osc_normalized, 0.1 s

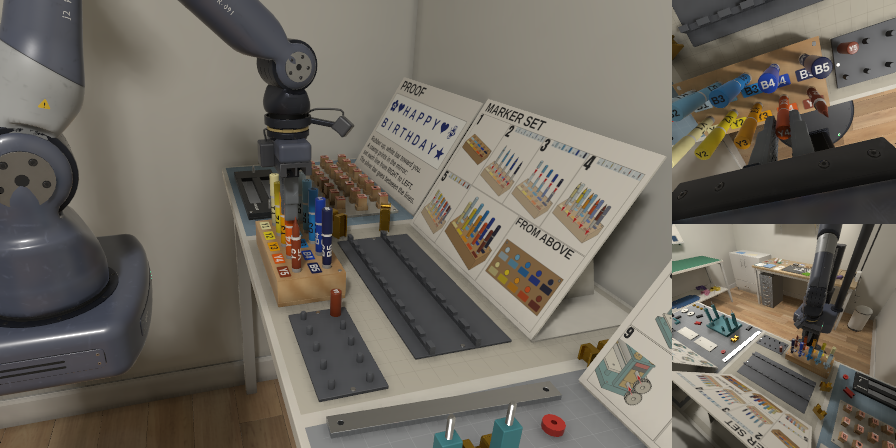R 398 83 133, 0 -1 -100, -1 -100 1, 16. Base. Camera 247 -653 441, 27 87 -41, 96 -29 2

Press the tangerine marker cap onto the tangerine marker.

[0.001, 0.001, 0.006, 0.000, 0.000, 0.000, 0.52, 0.000, 0.000, 0.000]
